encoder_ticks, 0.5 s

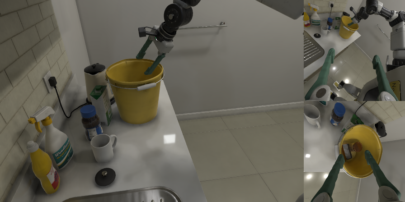R joints 135 48 -123 97 -76 -18 -72, 636 -512 332, 46 -39 -80, 32 -76 56, 68. L joints 115 36 -48 141 -66 5 -17, 341 -4 553, 26 -82 -52, -80 -48 36, 124. Torso joints 565. Camera 684 250 647, -8 -83 -55, -99 12 -4
3581,2592,653,3155,1180,1847,1225,68,3357,2463,1497,3650,1296,2105,1851,124,565

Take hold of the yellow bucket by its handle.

3561,2423,495,3316,1158,1649,1576,68,3359,2460,1495,3650,1295,2102,1854,124,565
